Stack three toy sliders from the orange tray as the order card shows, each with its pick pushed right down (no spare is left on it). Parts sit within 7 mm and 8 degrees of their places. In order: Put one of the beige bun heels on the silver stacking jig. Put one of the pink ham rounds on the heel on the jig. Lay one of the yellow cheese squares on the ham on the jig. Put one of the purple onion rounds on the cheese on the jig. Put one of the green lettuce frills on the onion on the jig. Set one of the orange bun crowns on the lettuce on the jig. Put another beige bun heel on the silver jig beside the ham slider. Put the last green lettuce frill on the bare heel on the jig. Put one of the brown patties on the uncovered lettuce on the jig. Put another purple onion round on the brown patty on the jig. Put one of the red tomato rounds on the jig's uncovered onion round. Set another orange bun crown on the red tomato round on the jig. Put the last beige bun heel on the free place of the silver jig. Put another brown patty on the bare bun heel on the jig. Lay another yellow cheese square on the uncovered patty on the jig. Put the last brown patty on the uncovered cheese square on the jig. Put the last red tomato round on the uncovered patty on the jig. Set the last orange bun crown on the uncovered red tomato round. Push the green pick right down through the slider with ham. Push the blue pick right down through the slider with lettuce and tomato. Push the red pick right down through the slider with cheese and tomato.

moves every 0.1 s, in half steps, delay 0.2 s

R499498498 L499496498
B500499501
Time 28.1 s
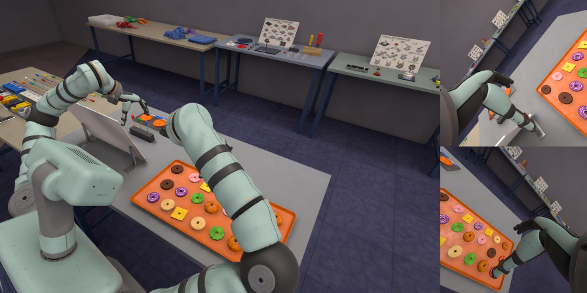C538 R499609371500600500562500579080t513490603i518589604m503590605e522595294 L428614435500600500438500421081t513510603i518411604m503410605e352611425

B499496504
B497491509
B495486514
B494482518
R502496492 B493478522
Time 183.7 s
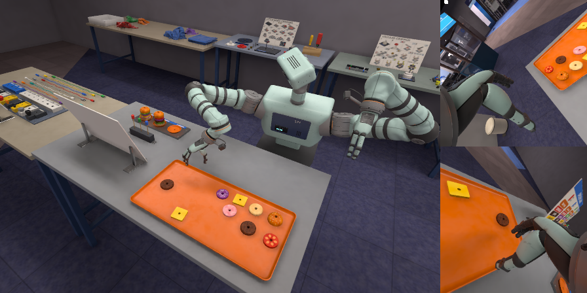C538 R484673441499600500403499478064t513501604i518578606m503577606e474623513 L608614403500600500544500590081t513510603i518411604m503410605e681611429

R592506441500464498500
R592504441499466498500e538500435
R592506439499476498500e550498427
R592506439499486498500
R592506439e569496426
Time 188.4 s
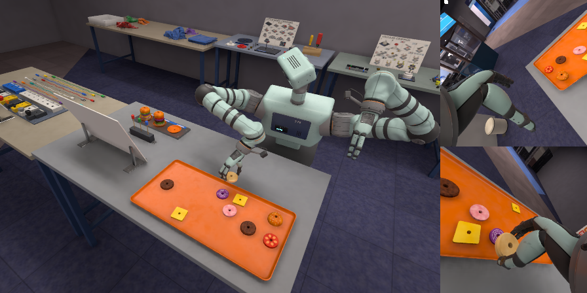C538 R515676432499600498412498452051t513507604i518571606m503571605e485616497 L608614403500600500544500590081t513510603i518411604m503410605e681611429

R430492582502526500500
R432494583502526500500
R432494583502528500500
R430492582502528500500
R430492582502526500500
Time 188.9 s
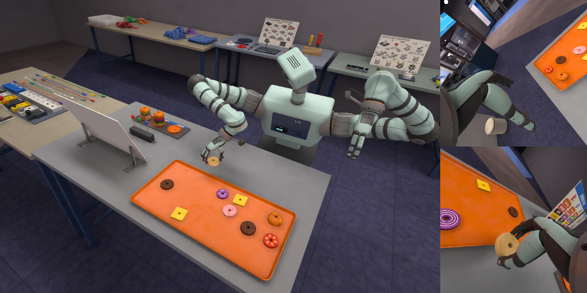C538 R496674454499600498403499474051t513507604i518571606m503571605e475615519 L608614403500600500544500590081t513510603i518411604m503410605e681611429

R431492585502526500500
R431492585502526500500
R433492585502526500500
R435494586502528500500
R437492586502528500500
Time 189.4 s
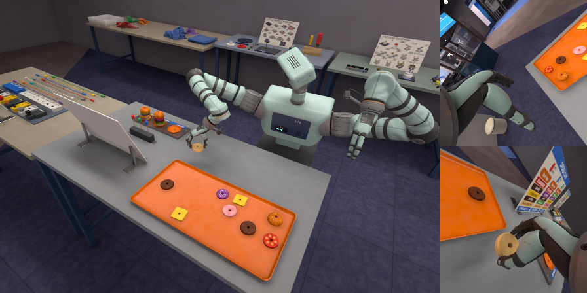C538 R477673476499600499400499499051t513507604i518571606m503571605e472618546 L608614403500600500544500590081t513510603i518411604m503410605e681611429

R440492589502526500500t501504500i499497500
R444492592502526500500
R445494594501526502500
R449494595501526502500
R451492595502526500500e539500560
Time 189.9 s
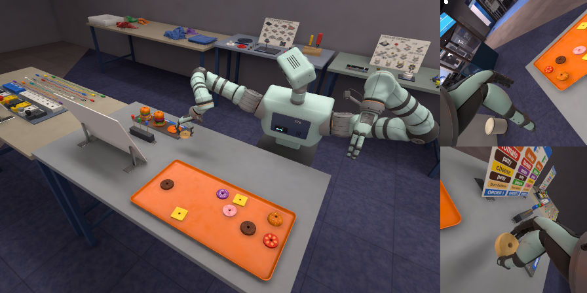C538 R460671500500600499403500523051t513507604i517571606m503571605e476625570 L608614403500600500544500590081t513510603i518411604m503410605e681611429

R451494595502528500500e543486553
R452496593502526500500e543480545
R458500583501518502500e539478534
R468506568501512502500e533480526
R481512545e518492512
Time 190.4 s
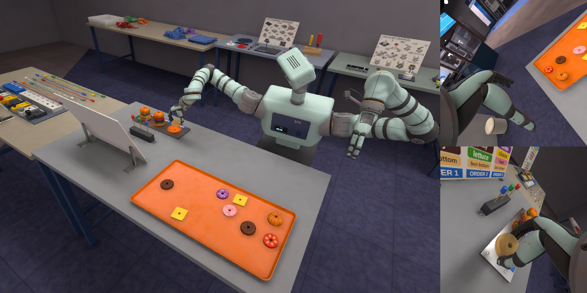C538 R445671525500600500411500546051t513507604i517571606m503571605e488625587 L608614403500600500544500590081t513510603i518411604m503410605e681611429

R491514522e507498506
R498510508500502500500
R501502502
hold
hold
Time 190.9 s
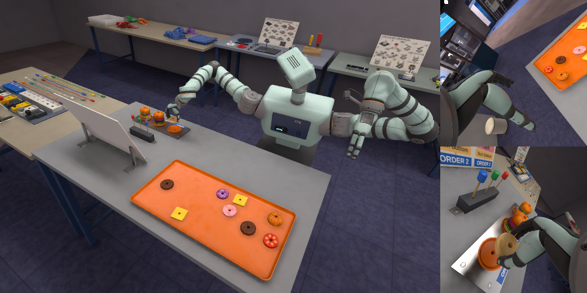C538 R440674536500600500414500551051t513507604i517571606m503571605e493623591 L608614403500600500544500590081t513510603i518411604m503410605e681611429

hold
Rt499504500i500497500
R502498500
R504498499
hold
R504496501
hold
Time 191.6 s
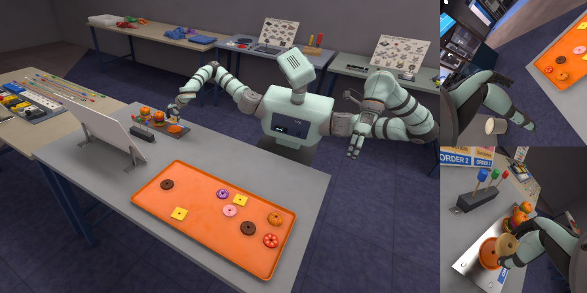C538 R440675536500600500414500552051t513507604i517571606m503571605e493623591 L608614403500600500544500590081t513510603i518411604m503410605e681611429

hold
R501518502
R499538504e494494492
R499542504
R501538502
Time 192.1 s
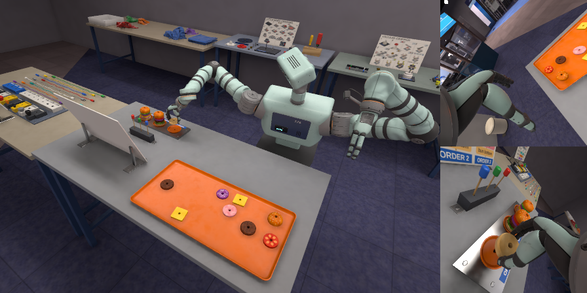C538 R441678536500600500414500552051t513507604i517571606m503571605e493623591 L608614403500600500544500590081t513510603i518411604m503410605e681611429

R502530500
R504522501t500503500i500498500
R504514501t500501500i500499500m500499500
R502506500t500499500i500501500m500501500
Rt500499500i500502500m500502500
